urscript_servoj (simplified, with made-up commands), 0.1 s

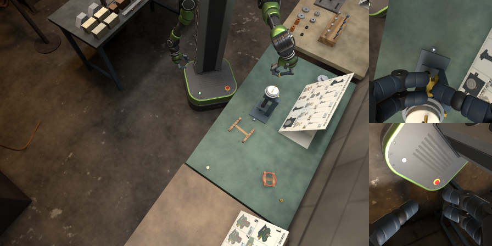R joints 101 -5 30 40 -40 95, 100 -253 645, -4 54 -84, -72 57 40, 29, tips 0 -24 145, 12 23 147, -12 23 146. L joints -11 13 90 -37 -87 -114, 570 189 1021, 0 0 -100, 52 85 0, 3, tips 0 10 129, 12 -10 131, -12 -10 130. Torso joints 822. Base. Camera 1198 -442 2042, -40 6 -92, 18 98 -2
right: servoj([1.7701, -0.0892, 0.5245, 0.6943, -0.7062, 1.6588])
right: rq_move(196)
right: set_thumb([0.000, -0.024, 0.145])
right: set_index([0.012, 0.023, 0.147])
right: set_middle([-0.012, 0.023, 0.146])
left: servoj([-0.1987, 0.2192, 1.5748, -0.6460, -1.5227, -1.9831])
left: rq_move(249)
left: set_thumb([0.000, 0.010, 0.129])
left: set_index([0.012, -0.010, 0.131])
left: set_middle([-0.012, -0.010, 0.130])
set_torso([0.822])
set_base([0.000, 0.000, 0.0000])

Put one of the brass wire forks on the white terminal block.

right: rq_move(197)
right: set_index([0.012, 0.023, 0.146])
left: servoj([-0.2421, 0.3635, 1.4803, -0.6053, -1.4892, -2.1160])
left: rq_move(255)
left: set_thumb([0.000, 0.006, 0.126])
left: set_index([0.012, -0.006, 0.128])
left: set_middle([-0.012, -0.006, 0.128])
set_base([0.000, 0.000, 0.0001])
